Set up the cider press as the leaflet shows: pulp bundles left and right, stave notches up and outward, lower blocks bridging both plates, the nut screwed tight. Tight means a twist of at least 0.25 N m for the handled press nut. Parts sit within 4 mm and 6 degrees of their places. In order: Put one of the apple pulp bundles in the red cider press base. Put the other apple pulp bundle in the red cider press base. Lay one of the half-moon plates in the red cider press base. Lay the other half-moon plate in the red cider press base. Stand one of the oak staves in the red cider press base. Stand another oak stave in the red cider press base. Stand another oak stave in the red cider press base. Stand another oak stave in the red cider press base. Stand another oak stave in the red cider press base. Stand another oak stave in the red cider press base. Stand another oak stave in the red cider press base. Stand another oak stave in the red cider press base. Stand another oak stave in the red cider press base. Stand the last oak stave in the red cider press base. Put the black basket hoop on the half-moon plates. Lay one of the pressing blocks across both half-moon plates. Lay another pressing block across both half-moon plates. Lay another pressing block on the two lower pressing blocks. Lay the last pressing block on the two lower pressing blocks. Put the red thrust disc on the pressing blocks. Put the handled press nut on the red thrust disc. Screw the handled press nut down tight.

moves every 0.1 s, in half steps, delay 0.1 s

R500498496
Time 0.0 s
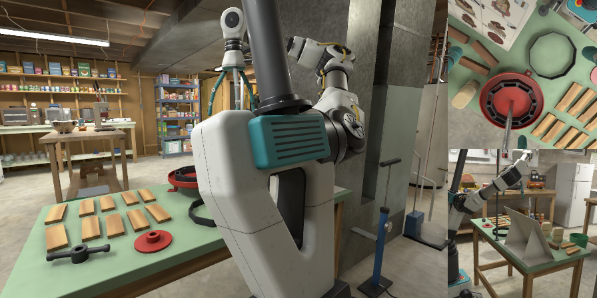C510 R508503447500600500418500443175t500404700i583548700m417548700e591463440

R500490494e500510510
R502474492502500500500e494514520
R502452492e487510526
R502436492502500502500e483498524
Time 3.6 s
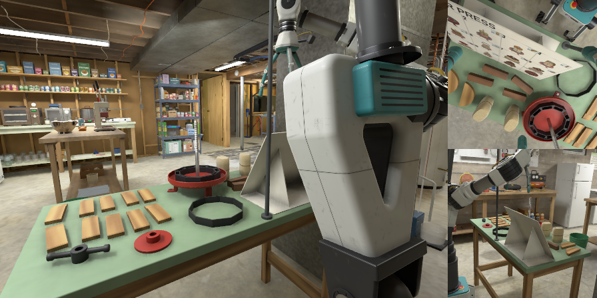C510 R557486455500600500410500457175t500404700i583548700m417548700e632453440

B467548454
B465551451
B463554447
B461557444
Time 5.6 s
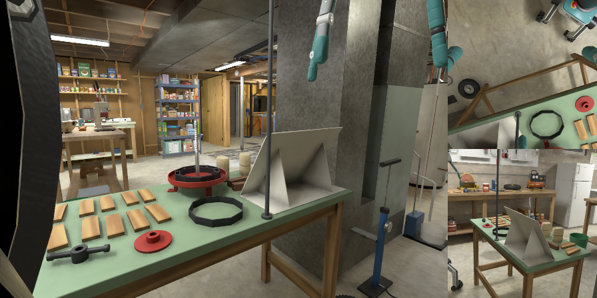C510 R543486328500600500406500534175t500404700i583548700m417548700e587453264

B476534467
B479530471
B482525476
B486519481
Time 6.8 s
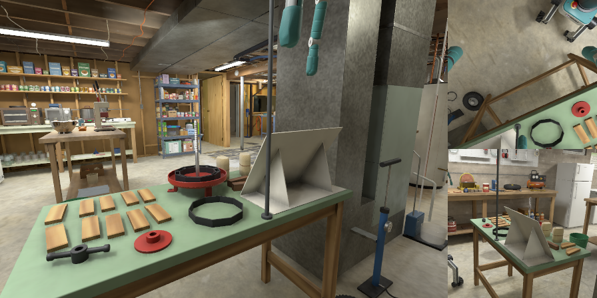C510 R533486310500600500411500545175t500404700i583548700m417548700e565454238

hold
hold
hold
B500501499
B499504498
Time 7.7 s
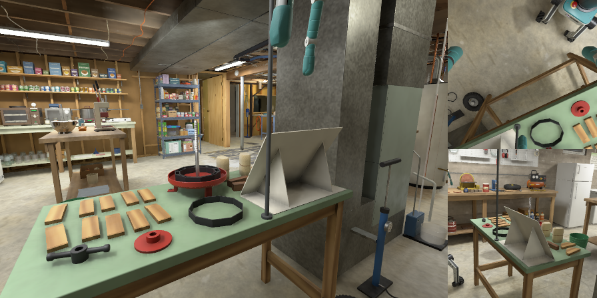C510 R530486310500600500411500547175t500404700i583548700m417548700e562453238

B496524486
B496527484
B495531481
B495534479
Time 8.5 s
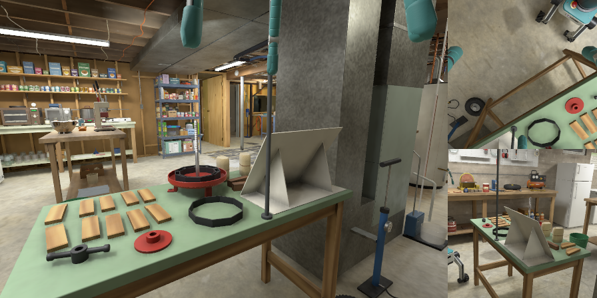C510 R514486307500600500417500556175t500404700i583548700m417548700e539453233

B492552469
B492555467
B492557465
B492560464
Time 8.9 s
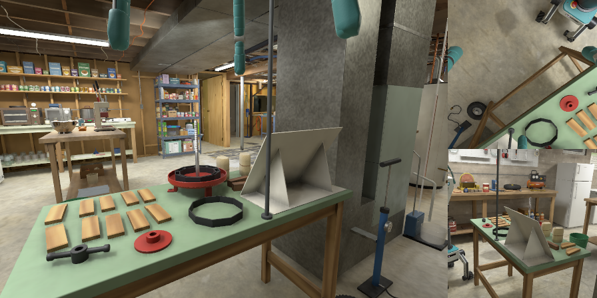C510 R500486306500600500422500563175t500404700i583548700m417548700e519453230

B491562462
B491565461
B491567459
B490570458
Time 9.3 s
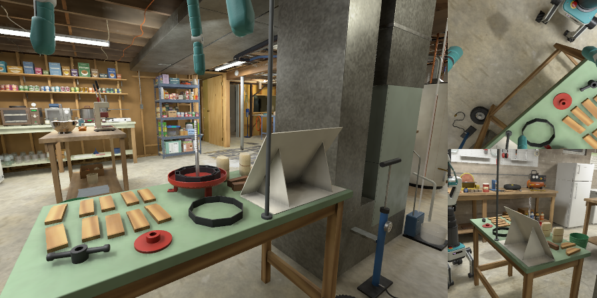C510 R483486307500600500430500571175t500404700i583548700m417548700e494453229

B490571457
B490573456
B490575455
B490576454
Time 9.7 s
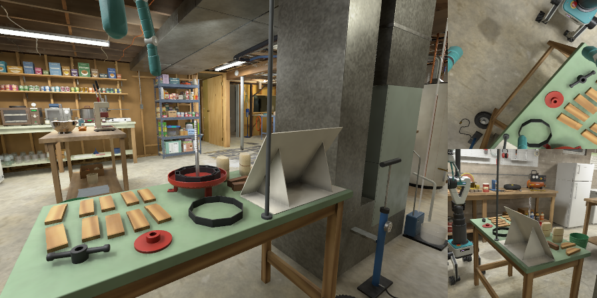C510 R464486310500600500439500579175t500404700i583548700m417548700e466453231

B490577453
B490578453
B489580452
B490580452
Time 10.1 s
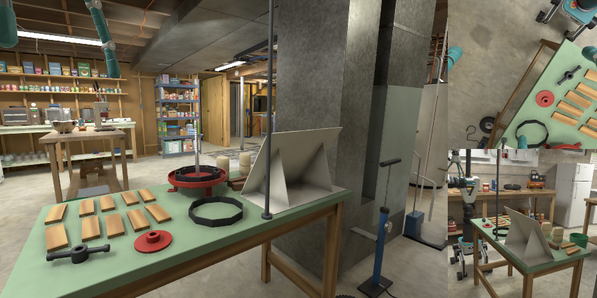C510 R445486316500600500450500587175t500404700i583548700m417548700e436453237

B490580452
B490580452
B489581451
B489581451
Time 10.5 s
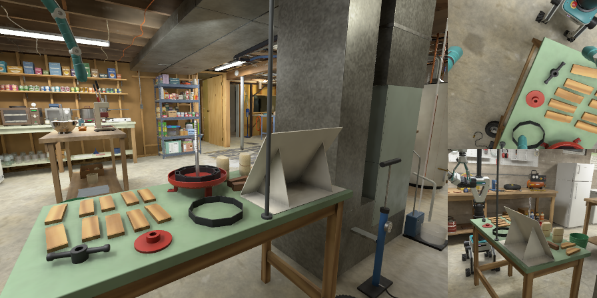C510 R426486325500600500463500593175t500404700i583548700m417548700e407453248

B489580451
B490580452
B490579453
B490578453
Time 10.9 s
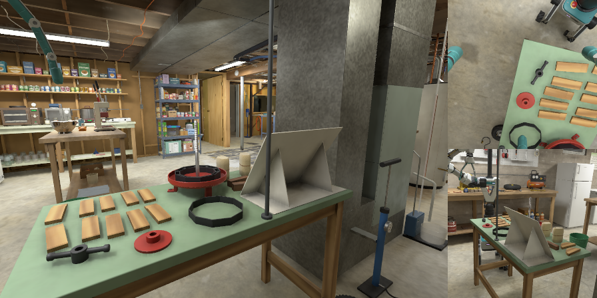C510 R407486336500600500476500597175t500404700i583548700m417548700e378453263

B490577453
B490576454
B490574456
B490572457
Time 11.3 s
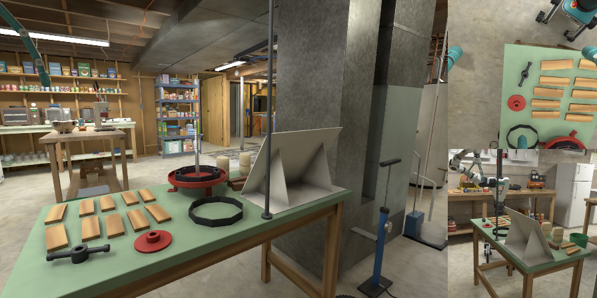C510 R392486349500600500489500599175t500404700i583548700m417548700e353453280

B490570457
B491569458
B491567460
B491564461
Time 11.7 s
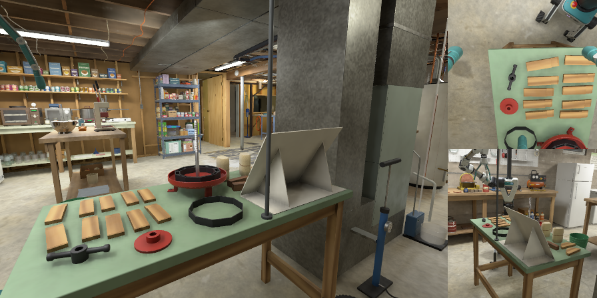C510 R379486363500600500501500600175t500404700i583548700m417548700e332453299

B491561463
B492559464
B492556466
B492553468
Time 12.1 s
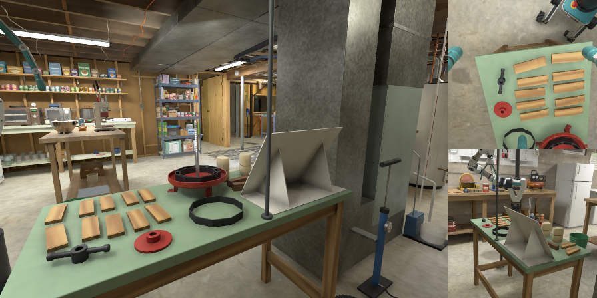C510 R370486376500600500512500599175t500404700i583548700m417548700e316453318

B493550470
B493547472
B494544473
B494541475
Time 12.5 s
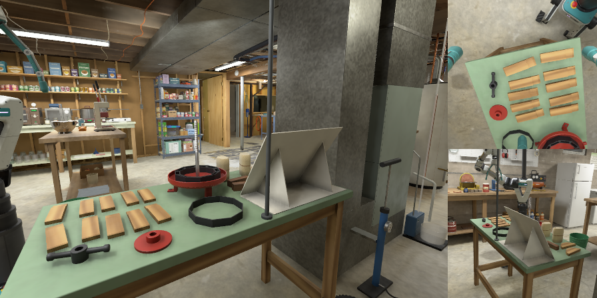C510 R363486387500600500520500598175t500404700i583548700m417548700e304454334

B494537478
B494533480
B495529482
B496526484
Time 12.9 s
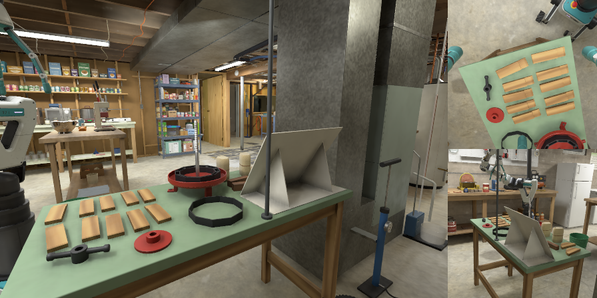C510 R359486396500600500526500597175t500404700i583548700m417548700e296454347

B497522487
B497519489
B498515491
B498511493
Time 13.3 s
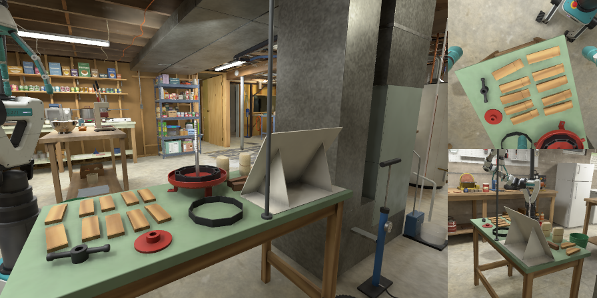C510 R357486401500600500530500596175t500404700i583548700m417548700e292454356

B499506496
hold
B502503499
B504507498
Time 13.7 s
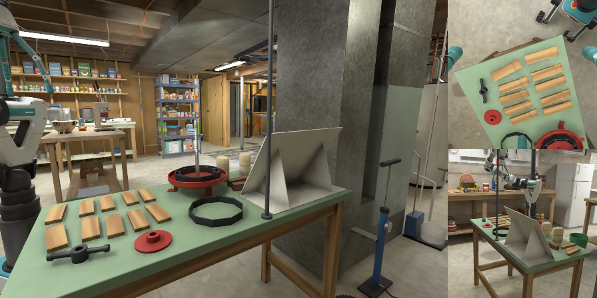C510 R356486402500600500531500595175t500404700i583548700m417548700e290454358

B508513497
B511518496
B515523494
B518528493
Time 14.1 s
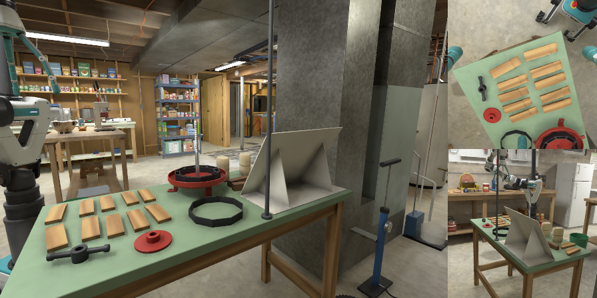C510 R360486405500600500532500595175t500404700i583548700m417548700e294453362

B521532492
B524537491
B527541490
B530545488
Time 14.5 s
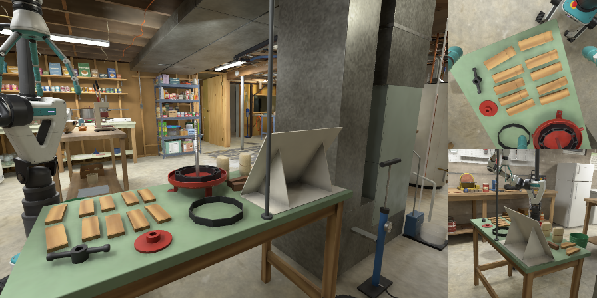C510 R371486413500600500534500594175t500404700i583548700m417548700e303453371

B532549487
B534552487
B536555486
B538558485
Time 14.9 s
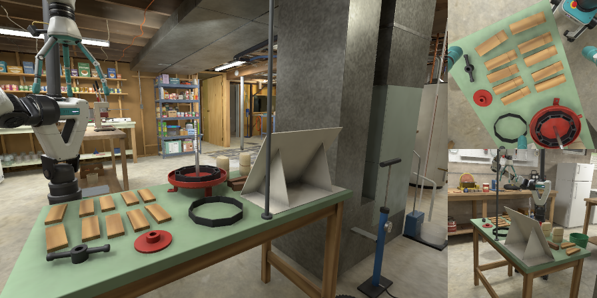C510 R387486425500600500537500593175t500404700i583548700m417548700e317453384

B539561485
B541563485
B542564484
B543565483
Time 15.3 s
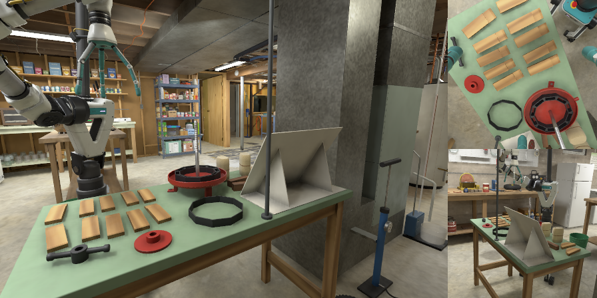C510 R407486438500600500541500591175t500404700i583548700m417548700e335453400

B543565483
B543565483
B543565484
B542565484
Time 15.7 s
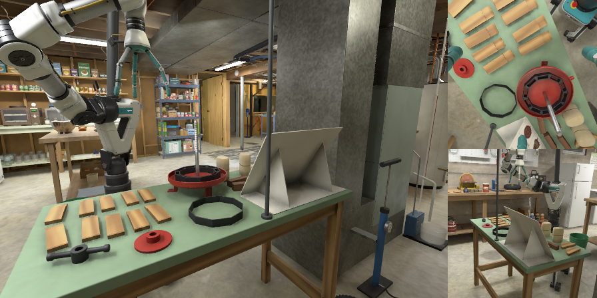C510 R430486451500600500546500589175t500404700i583548700m417548700e355453416

B542564484
B541563484
B540561485
B538558485
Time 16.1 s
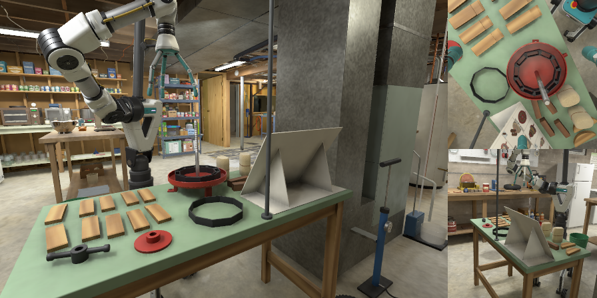C510 R452486462500600500550500587175t500404700i583548700m417548700e376453431

B536555486
B534552487
B532549488
B530546488
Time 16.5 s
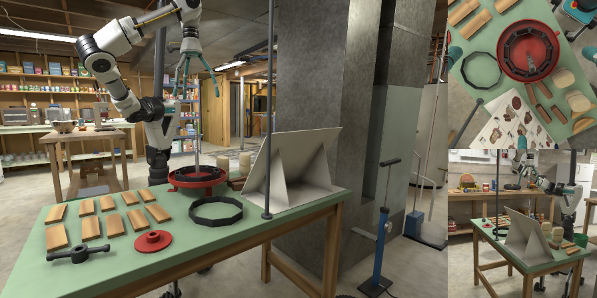C510 R472486472500600500553500585175t500404700i583548700m417548700e395454444

B527542489
B524537491
B521532492
B518528493
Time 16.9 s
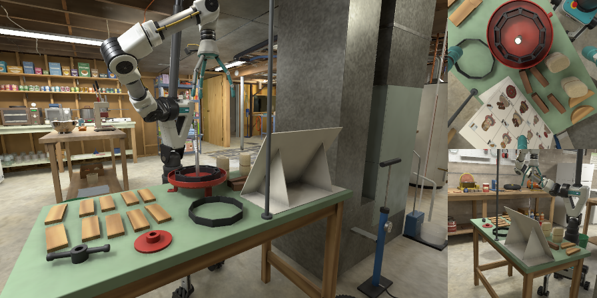C510 R486486478500600500555500583175t500404700i583548700m417548700e409454453

B515523494
B511518496
B508513497
B505507498
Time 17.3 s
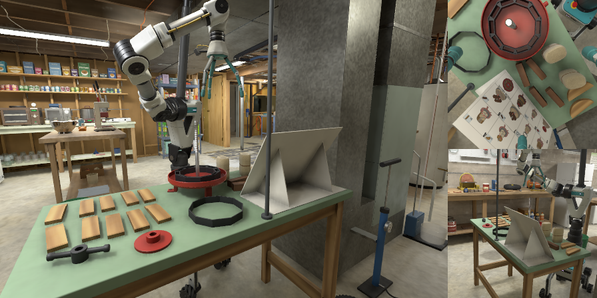C510 R494486481500600500557500582175t500404700i583548700m417548700e418454458

hold
hold
hold
hold
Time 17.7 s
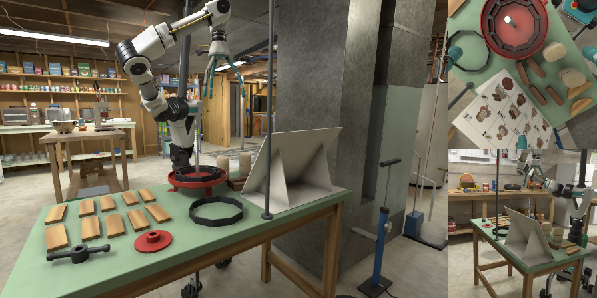C510 R495486481500600500557500582175t500404700i583548700m417548700e419454458

hold
hold
R500498504
Re496502498
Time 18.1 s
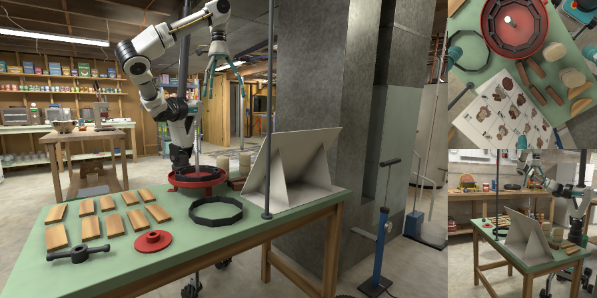C510 R495486481500600500557500582175t500404700i583548700m417548700e420453458

R500500502e492498498
Re490492498
Re488488498
Re486484498
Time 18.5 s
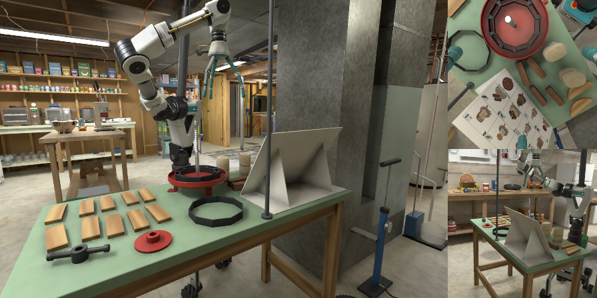C510 R495486481500600500557500582175t500404700i583548700m417548700e419453459

R500500504e484480498
Re484476500
Re482474500
Re484474500
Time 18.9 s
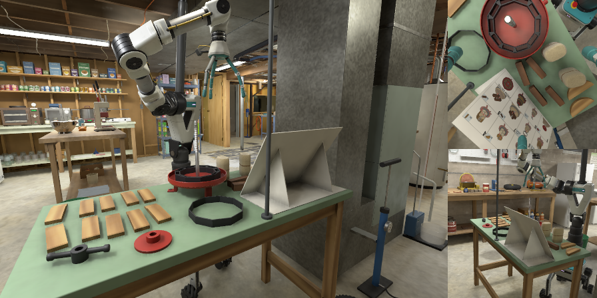C510 R495486481500600500557500582175t500404700i583548700m417548700e417449459

Re484474498
Re482470498
Re482468498
Re482466498
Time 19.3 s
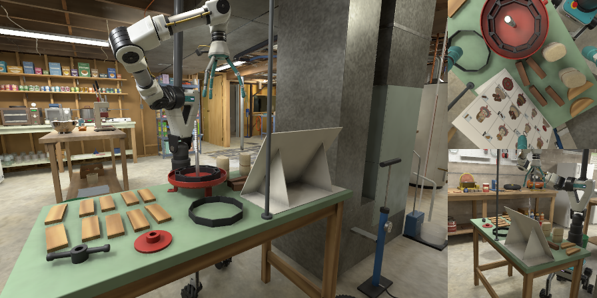C510 R495486481500600500557500582175t500404700i583548700m417548700e415443459

Re484466498
Re484466498
R500498504e486466498
Re486468498
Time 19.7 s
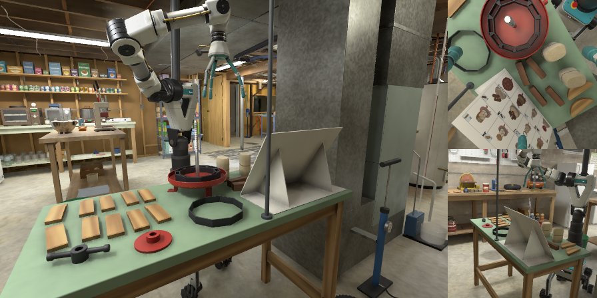C510 R495486481500600500557500582175t500404700i583548700m417548700e413437459

Re486470498
Re488474498
R500496504e490478498
Re490482496
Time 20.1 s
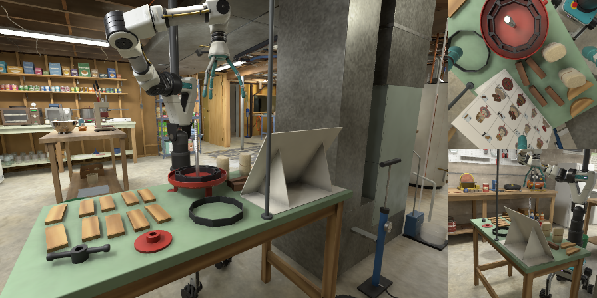C510 R495486481500600500557500582175t500404700i583548700m417548700e412431459

hold
Re492488498
R498496504
hold
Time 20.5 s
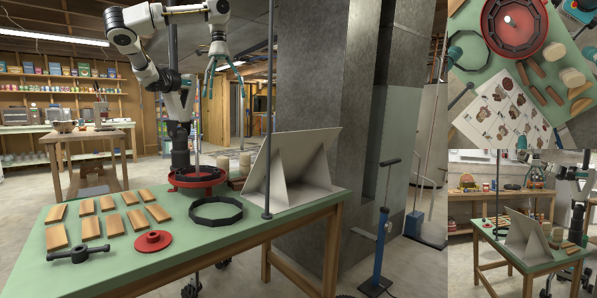C510 R495486481500600500557500582175t500404700i583548700m417548700e411428458

hold
hold
R500506510500486500500
R500520518500470502500t500503500i498499500m502499500
R499544534498442504500t500508500i493496500m507496500
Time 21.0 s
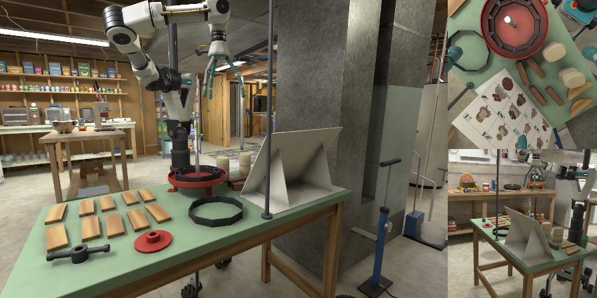C510 R495486481500600500556500583175t500404700i583548700m417548700e411427459

R499564546498418506500t500512500i490494500m510494500
R501580558498396506500t500511500i490495500m510495500e526526493
R501588562500384508500t500511500i491495500m509495500
R502592566502378508500t500511500i491495500m509495500
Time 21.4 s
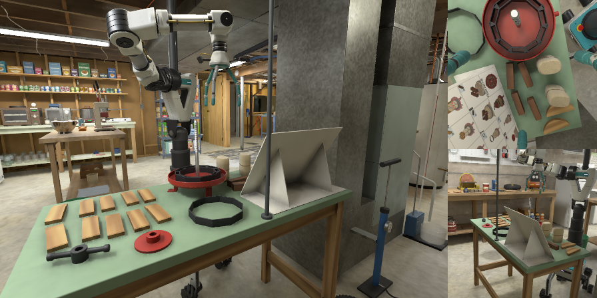C510 R495496487497600499518502598154t500417700i572542700m428542700e414431458

R502596566504378510500t500511500i491494500m509494500
R505598562506378510500t500511500i491494500m509494500
R505600558506378510500t500511500i491494500m509494500e552538501
R505602554508376512500t500511500i490495500m510495500
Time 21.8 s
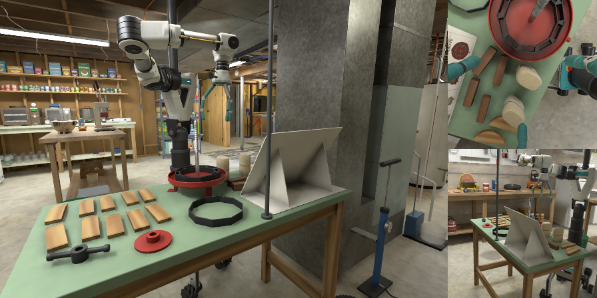C510 R495512497493600497450499587127t500431700i561535700m439535700e423436457

R503604550508376512500t500511500i490495500m510495500
R503606544510376512500t500504500i491495500m509495500
R505608538512378512500t500505500i496498500m504498500
R503606532512384512500t500501500e544554507
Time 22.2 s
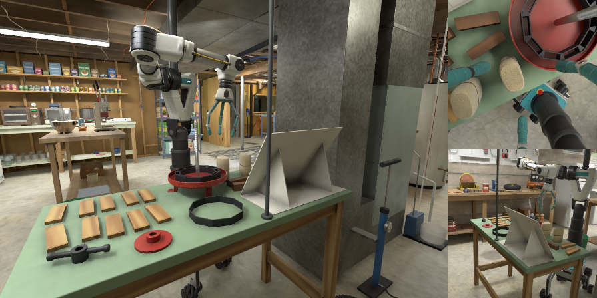C510 R496529505488599495406491533099t500444700i549528700m451528700e433443458

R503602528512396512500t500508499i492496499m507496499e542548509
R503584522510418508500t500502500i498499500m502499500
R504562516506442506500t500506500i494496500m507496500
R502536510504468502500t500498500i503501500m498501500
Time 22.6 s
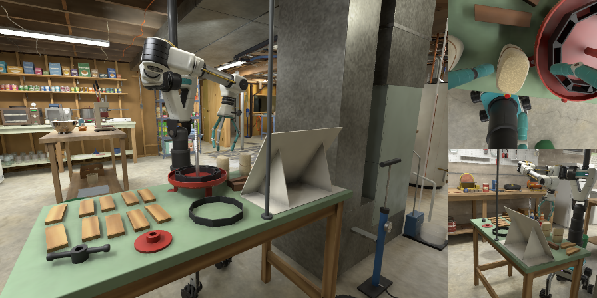C510 R496547510485599493406483472087t500450699i543525699m457525699e442452460

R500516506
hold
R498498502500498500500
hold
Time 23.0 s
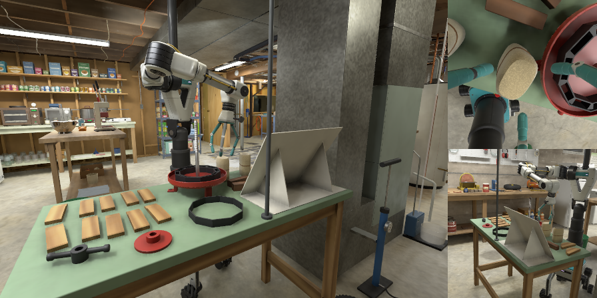C510 R496552511484599493411483458090t500448699i545526699m456526699e443454461

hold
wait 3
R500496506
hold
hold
